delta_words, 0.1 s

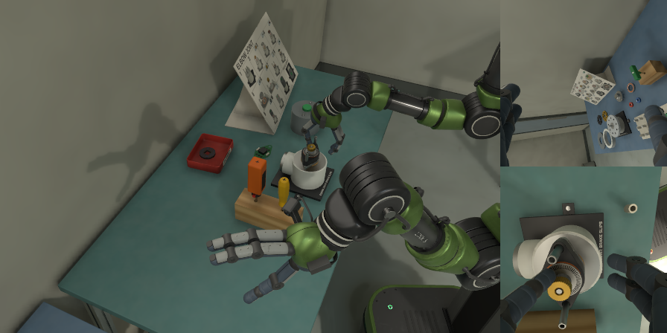R 222 917 1035, 0 100 0, 92 0 -38, 55, tips 0 -39 146, 12 33 147, -12 33 146. L -18 576 361, -92 32 -23, 31 95 8, 126, tips 0 75 145, 12 -74 147, -12 -74 147. Base. Camera 1888, 0 70 72, 100 0 0

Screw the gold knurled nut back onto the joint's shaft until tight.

R right 12 down 1 near 8 tipaway 0 close 15t500507500i500500500m500500501 L right 1 B500500500
